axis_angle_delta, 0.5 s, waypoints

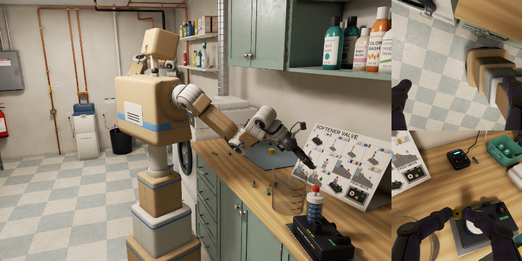R 178 -776 246, 46 -53 -71, -75 -66 0, 11, tips 0 -13 146, 0 14 146. L 365 366 276, 0 0 -100, 0 -100 0, 126, tips 0 75 146, 0 -74 147. Base. Camera -740 -1299 642, 59 76 -26, 79 -62 -2

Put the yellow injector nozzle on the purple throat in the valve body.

right position: 0.0 0.1 0.1; rotation: -0.46 0.66 -0.59 0.1; gripper: 0.0; thumb: 0.0 0.8 -0.3; index: 0.0 -1.2 -0.4
left position: 0.0 0.1 0.0; rotation: -0.82 -0.56 0.09 0.2
base: -1.0 -2.7 -5.9
